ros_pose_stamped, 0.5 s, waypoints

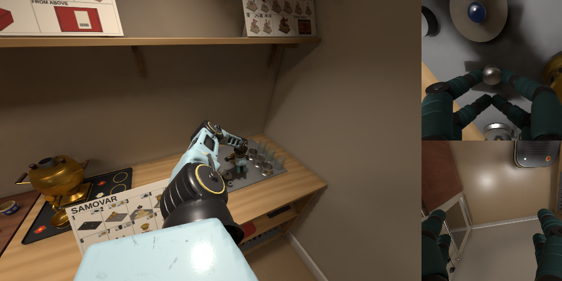R 331 -477 1267, 0 0 -100, 0 100 0, 112, tips 19 -66 131, 19 66 131, -19 66 131, -19 -66 131. L 379 640 844, 15 -2 -99, 18 98 0, 14, tips 19 15 130, 19 -15 130, -19 -7 127, -19 7 127. Base. Head 78 36. Camera 71 87 1517, 17 79 -59, 98 -21 0
right_pose: {position: {x: 0.3308, y: -0.4771, z: 1.2672}, orientation: {x: -0.001, y: -1.000, z: 0.000, w: 0.001}}
right_gripper: {position: 0.1117}
right_thumb: {thumb_x: 0.0186, thumb_y: -0.0659, thumb_z: 0.1312}
right_index: {index_x: 0.0186, index_y: 0.0657, index_z: 0.1312}
right_middle: {middle_x: -0.0186, middle_y: 0.0657, middle_z: 0.1312}
right_ring: {ring_x: -0.0186, ring_y: -0.0657, ring_z: 0.1312}
left_pose: {position: {x: 0.3794, y: 0.6402, z: 0.8439}, orientation: {x: 0.092, y: 0.993, z: -0.005, w: 0.074}}
left_gripper: {position: 0.0138}
left_thumb: {thumb_x: 0.0187, thumb_y: 0.0152, thumb_z: 0.1299}
left_index: {index_x: 0.0186, index_y: -0.0149, index_z: 0.1300}
left_middle: {middle_x: -0.0186, middle_y: -0.0069, middle_z: 0.1273}
left_ring: {ring_x: -0.0186, ring_y: 0.0070, ring_z: 0.1272}
base: {forward: 0.0000, left: 0.0000, turn_left: 0.000}
head: {pan: 1.362, tilt: 0.625}

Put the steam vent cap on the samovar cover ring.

right_pose: {position: {x: 0.3306, y: -0.4773, z: 1.2673}, orientation: {x: -0.001, y: -1.000, z: 0.000, w: 0.001}}
left_pose: {position: {x: 0.3795, y: 0.6399, z: 0.8618}, orientation: {x: 0.092, y: 0.993, z: -0.006, w: 0.074}}
left_gripper: {position: 0.0000}
left_thumb: {thumb_x: 0.0187, thumb_y: 0.0079, thumb_z: 0.1274}
left_index: {index_x: 0.0186, index_y: -0.0043, index_z: 0.1263}
left_middle: {middle_x: -0.0186, middle_y: -0.0045, middle_z: 0.1268}
left_ring: {ring_x: -0.0186, ring_y: 0.0048, ring_z: 0.1267}
base: {forward: -0.0001, left: 0.0000, turn_left: 0.000}
